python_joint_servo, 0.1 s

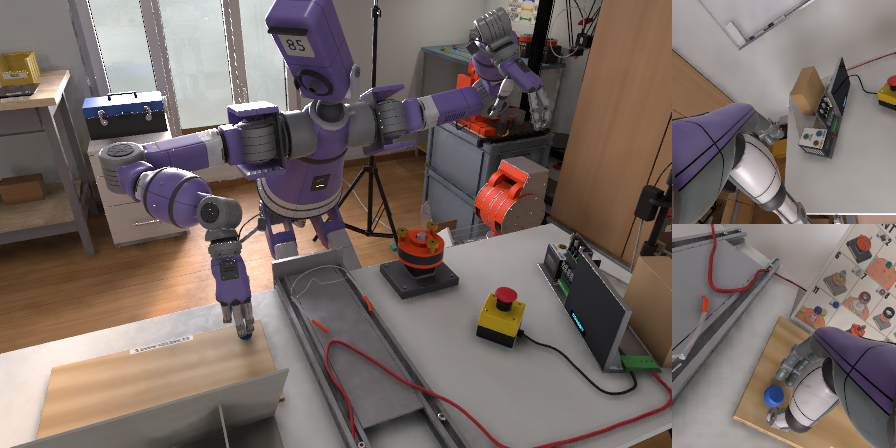R joints 132 89 -106 128 55 -61 58, 468 -347 42, 0 1 -100, 99 -16 -1, 34, tips 15 22 124, 23 72 125, 7 71 125, -10 40 66. L joints 153 82 -63 119 89 -115 51, 380 372 335, 0 0 -100, -94 -34 0, 96, tips 15 12 123, 21 -106 124, 4 -106 125, -13 -107 122. Torso joints 296. Base. Camera 1212 -469 688, -79 35 -50, 41 91 -1
right.servo_j([2.312, 1.552, -1.843, 2.228, 0.958, -1.060, 1.008])
right.gripper.move(0.034)
right.move_thumb(0.015, 0.022, 0.124)
right.move_index(0.023, 0.072, 0.125)
right.move_middle(0.007, 0.071, 0.125)
right.move_ring(-0.010, 0.040, 0.066)
left.servo_j([2.669, 1.430, -1.093, 2.080, 1.560, -2.012, 0.888])
left.gripper.move(0.096)
left.move_thumb(0.015, 0.012, 0.123)
left.move_index(0.021, -0.106, 0.124)
left.move_middle(0.004, -0.106, 0.125)
left.move_ring(-0.013, -0.107, 0.122)
torso.move(0.296)
base.move(0.000, 0.000, 0.000)

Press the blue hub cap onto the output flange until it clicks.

right.servo_j([2.311, 1.548, -1.843, 2.226, 0.956, -1.060, 1.011])
right.move_ring(-0.010, 0.040, 0.065)
